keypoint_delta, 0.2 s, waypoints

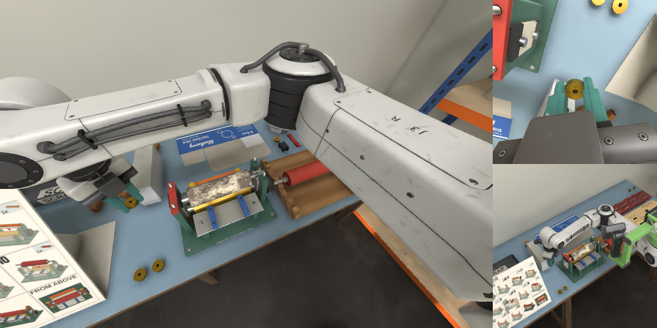R -267 343 178, 0 100 0, -57 0 -82, 24. Base. Head -25 50. Camera 479, 0 76 64, 100 0 0

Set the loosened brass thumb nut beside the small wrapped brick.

R481555492489501476507501525 B500500500
